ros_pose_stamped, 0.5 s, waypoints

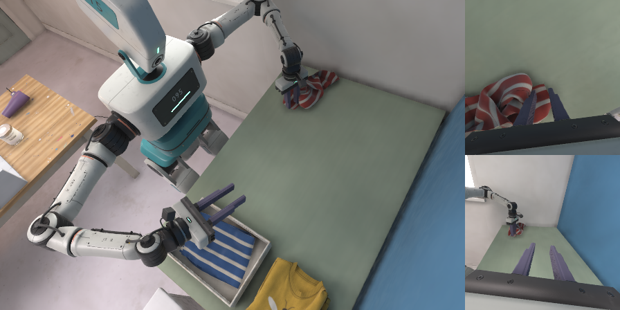R 493 -166 294, 24 92 -31, 97 -25 0, 39. L 357 376 24, 0 0 -100, -39 -92 0, 32. Base. Camera 770 -321 1004, -43 30 -85, 80 57 -20
right_pose: {position: {x: 0.4926, y: -0.1664, z: 0.2936}, orientation: {x: -0.639, y: -0.495, z: -0.465, w: 0.361}}
right_gripper: {position: 0.0389}
left_pose: {position: {x: 0.3567, y: 0.3761, z: 0.0239}, orientation: {x: -0.980, y: 0.199, z: -0.001, w: 0.000}}
left_gripper: {position: 0.0319}
base: {forward: 0.0000, left: 0.0000, turn_left: 0.000}

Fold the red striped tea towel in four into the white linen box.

right_pose: {position: {x: 0.4926, y: -0.1662, z: 0.2935}, orientation: {x: -0.639, y: -0.496, z: -0.465, w: 0.360}}
left_pose: {position: {x: 0.3557, y: 0.3909, z: 0.0178}, orientation: {x: -0.989, y: 0.151, z: -0.001, w: 0.000}}
left_gripper: {position: 0.0359}
base: {forward: -0.0002, left: -0.0001, turn_left: 0.000}
